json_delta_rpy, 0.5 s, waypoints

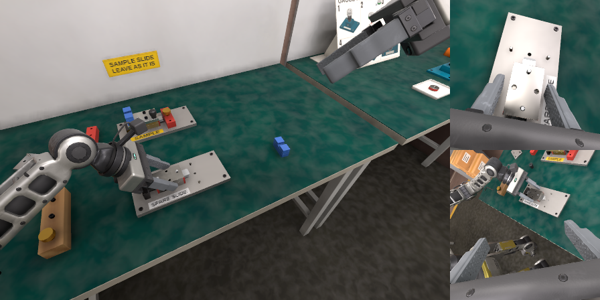R 387 -179 1152, 6 74 -67, 84 -40 -36, 110. L 446 102 861, 23 -60 -76, -94 -35 0, 59. Base. Camera 120 -8 1285, 68 -7 -73, -10 -100 0

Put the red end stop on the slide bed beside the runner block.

{"right": {"position": {"x": 0.0, "y": 0.0, "z": 0.1}}, "left": {"position": {"x": 49.4, "y": 20.2, "z": 66.1}, "rotation": {"roll": 5.8, "pitch": -16.6, "yaw": 0.6}, "grip": 0.45}, "base": {"forward": -0.2, "left": 0.0, "turn_left": 0.0}}
